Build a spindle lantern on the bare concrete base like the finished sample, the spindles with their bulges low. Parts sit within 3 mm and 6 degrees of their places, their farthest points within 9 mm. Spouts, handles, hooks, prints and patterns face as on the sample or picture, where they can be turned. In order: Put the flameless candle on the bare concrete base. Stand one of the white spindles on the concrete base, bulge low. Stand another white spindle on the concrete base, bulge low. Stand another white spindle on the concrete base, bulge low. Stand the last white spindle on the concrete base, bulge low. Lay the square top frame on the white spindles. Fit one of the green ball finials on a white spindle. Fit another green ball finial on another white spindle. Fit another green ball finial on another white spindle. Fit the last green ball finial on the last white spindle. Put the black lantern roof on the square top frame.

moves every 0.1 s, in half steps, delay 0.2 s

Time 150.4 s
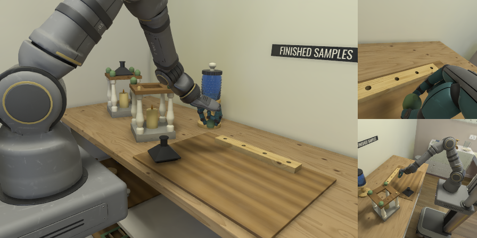C517 R521560451512590542596500473013t513522604i513556605m506538553e470468378

R381424552499470502500
R381426557499470502500
R381428558498468499500
R379432562498468499500
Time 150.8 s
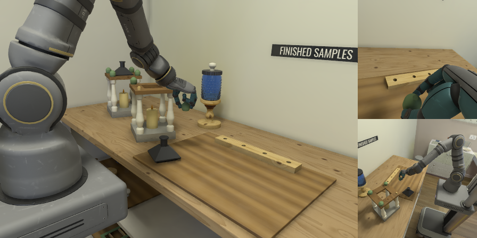C517 R501549458505590543599500489013t513522604i513556605m506538553e459463375

R379436562498470499500e473492499
R380444565499472502500
R387452563499474502500
R410466554499478502500
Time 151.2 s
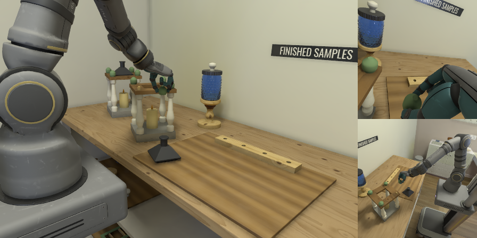C517 R482538467499591542600499505013t513522604i513556605m506538553e454461374

R434478540500482500500
R462490522
hold
R494498504
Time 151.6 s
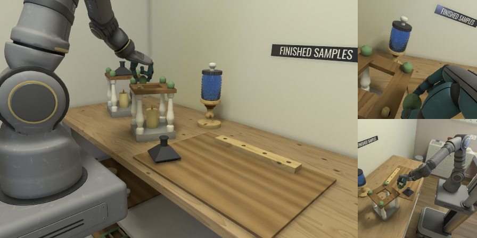C517 R468533475494591541599499517013t513522604i513556605m506538553e454462377

hold
hold
hold
hold
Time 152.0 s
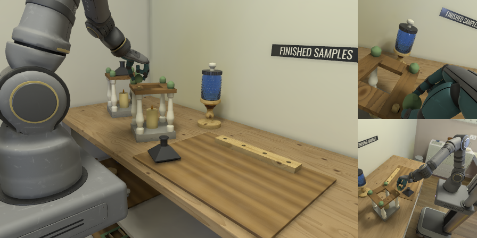C517 R466533476493591541598499518013t513522604i513556605m506538553e454462377

hold
hold
R504500500
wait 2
R502504511
R498508523499500502500
R498514529
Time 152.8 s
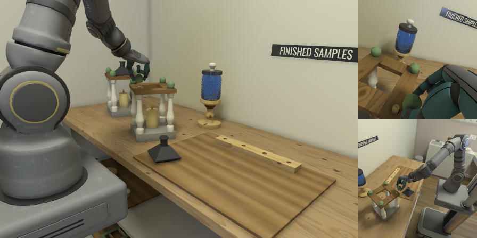C517 R467533477493591542598499518013t513522604i513556605m506538553e455462378

R497518526
R499516519
R501514509
R500512504
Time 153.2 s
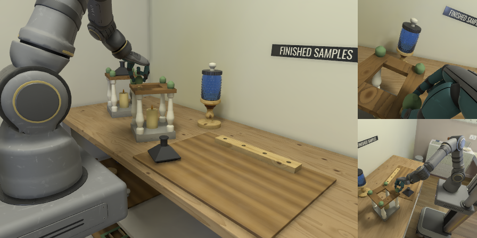C517 R466535481492591541598500518013t513522604i513556605m506538553e458465382

R502514501
R501512498
R503512499
hold
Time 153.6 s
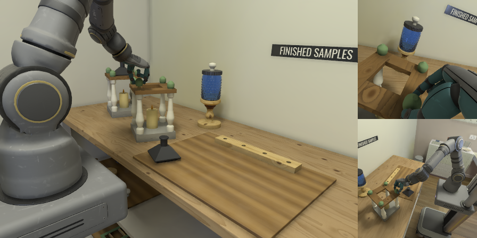C517 R466538481492591541598500518013t513522604i513556605m506538553e459466384

Rt502509498
hold
hold
R501498498t500505499i500495499
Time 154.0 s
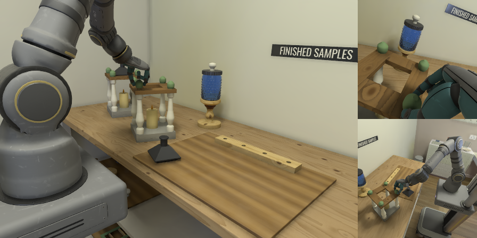C517 R466538481492591541598500518013t514522604i513556605m506538553e459466384

R500496500t499500500i500501500
R500494500t499499500
R502492501t499498500i500501500
R503484499t500498500i500502500
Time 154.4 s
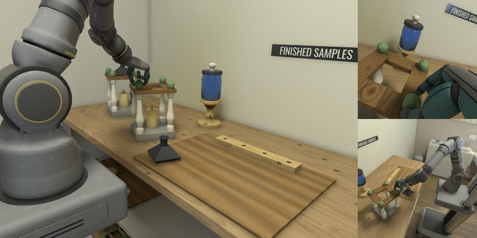C517 R466538481492591541598500518015t513521605i513558605m506538553e459466384

R503478499t500498500
R501470498
R501466498m500499504
R503472499t500499500m500498506
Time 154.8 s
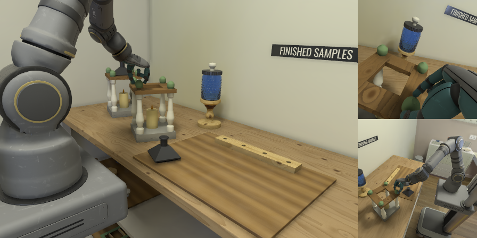C517 R466535481492591541598500518018t513519604i513560605m506538553e458465383

R503482499m500498506
Rm499500505
Rm499501504
hold
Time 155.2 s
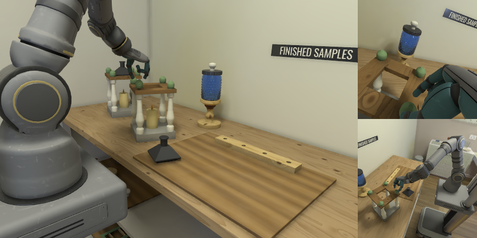C517 R466532481492591541598500518017t513518604i513560605m506536559e458464382

hold
R503502497t500505500i500495500m500500501
R505504498
R505506498t500505500i500494500
R503506497t500504500i500494500
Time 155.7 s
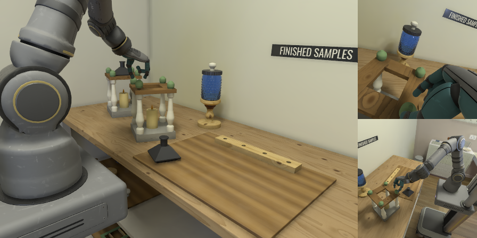C517 R466532481492591541598500518015t513520604i513559606m505537562e458464382

R503508499t500504500
R501510498t500504500
R503514499t500502499i501496499
R501516498t500506498i501492498m500500498
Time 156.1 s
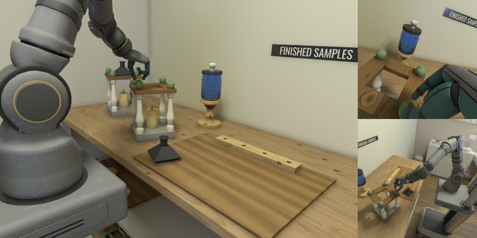C517 R466533481492591541598500518007t513525604i513552606m505537562e458465382

R503518499t500501500i500499500m500500501
R501522498t500502500i500498500m501500500
R502526501t500506499i501494498m500500499
R499526502m500500497
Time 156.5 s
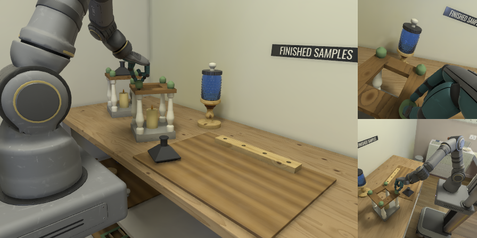C517 R466535481492591542598500518005t514526604i513550605m505536562e458465383

R499526502t499505499
R499526502i500494498m500500497
Rt498506498m500500497
hold
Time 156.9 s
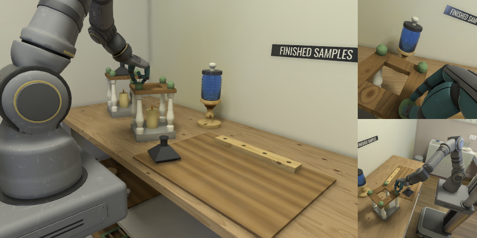C517 R466537481493591542598500518006t515526605i514551605m505537559e459466384

R500512500t498507498i501493498m500500497
R500504500
R500496500
R499492502
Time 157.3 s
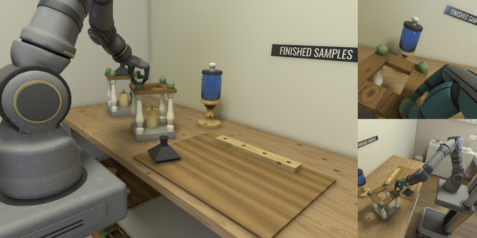C517 R466537481493590542598500518006t515526604i513551605m505537556e459466384

R500492500
Rm500501499
hold
hold
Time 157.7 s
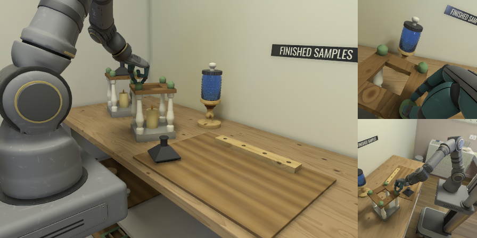C517 R466536481492591541598500518002t514529604i514549605m505537555e458465383

R502500501
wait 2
R503496499t499502499i500497499
R503490497t500501500i500499500
R506474489500502500500t500499500i500501500
R514462480500504500500t500498500i500503500
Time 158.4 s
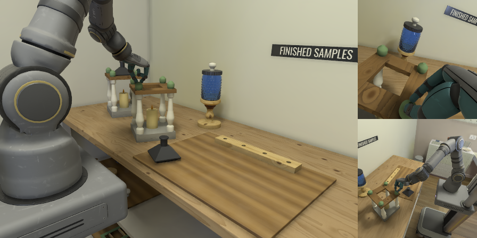C517 R466536481492591541598500518000t514530603i514547604m505538554e458465383

R532460459498508499500t500493501i500508501m500499502
R552474440496514499500t499487501i499514501m500499503
R575504430496518499500t499483501i499517501
R588536428494522500500m500498504
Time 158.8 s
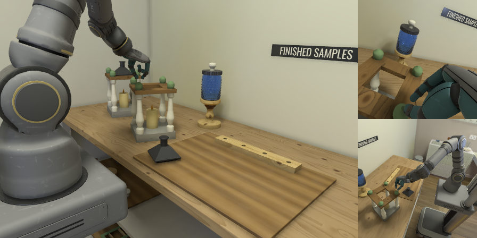C517 R468531478493591541599500516005t513527604i514552605m505537555e455462378

R593566432494520500500m500500505
R590588435494518500500i500503500
R581602432494514500500m500501503
R566606426496512500500
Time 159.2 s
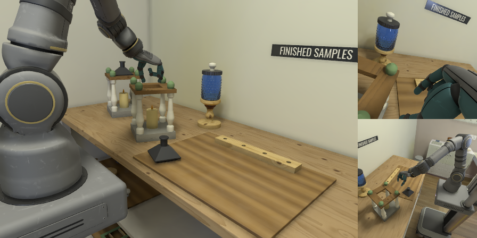C517 R482536467498592539600500505027t512512604i513566605m505536560e454461374

R546602410496508500500
R525592396496504500500
R505578387496500500500
R491562386496496500500
